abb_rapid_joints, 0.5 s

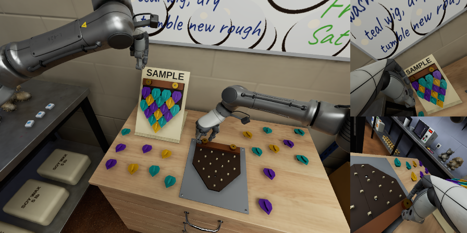R joints 67 43 -73 90 109 -60 -62, 613 -79 46, 1 0 -100, -35 93 -1, 17, tips 15 27 134, 16 74 135, 7 47 78, -11 43 71. L joints 74 55 -48 119 61 -97 71, 654 162 362, 0 0 -100, -100 0 0, 5, tips 17 -35 122, 19 -66 124, 7 -47 80, -11 -44 71. Torso joints 731. Base. Camera 139 7 634, 72 7 -69, 9 -100 0
T_ROB_R: MoveAbsJ [66.8,42.6,-73.0,89.6,109.3,-59.8,-62.3], vmax, fine, tool0;
T_ROB_R: g_MoveTo 17.2;
T_ROB_R: Set_thumb [14.7,27.0,134.5];
T_ROB_R: Set_index [16.3,74.4,135.3];
T_ROB_R: Set_middle [6.8,46.5,78.4];
T_ROB_R: Set_ring [-10.6,43.1,70.9];
T_ROB_L: MoveAbsJ [73.7,54.8,-48.3,118.9,60.7,-97.2,71.4], vmax, fine, tool0;
T_ROB_L: g_MoveTo 4.8;
T_ROB_L: Set_thumb [17.2,-35.3,122.3];
T_ROB_L: Set_index [18.7,-65.8,124.1];
T_ROB_L: Set_middle [6.9,-46.8,80.5];
T_ROB_L: Set_ring [-10.7,-43.6,71.1];
Set_torso [731.2];
Set_base [0.0,0.0,0.0];

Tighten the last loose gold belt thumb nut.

T_ROB_R: MoveAbsJ [72.4,27.2,-73.0,67.9,113.0,-95.3,-111.7], vmax, fine, tool0;
T_ROB_R: g_MoveTo 17.5;
T_ROB_R: Set_thumb [14.9,27.1,134.0];
T_ROB_R: Set_index [15.9,74.2,135.1];
T_ROB_R: Set_middle [6.8,47.0,80.0];
T_ROB_R: Set_ring [-10.6,43.6,70.6];
T_ROB_L: MoveAbsJ [73.9,54.8,-48.2,119.0,60.9,-97.3,71.4], vmax, fine, tool0;
T_ROB_L: g_MoveTo 4.7;
T_ROB_L: Set_thumb [16.9,-34.9,122.3];
T_ROB_L: Set_index [18.6,-65.8,124.1];
T_ROB_L: Set_middle [6.8,-46.8,80.6];
T_ROB_L: Set_ring [-10.6,-43.5,70.9];
Set_torso [729.8];
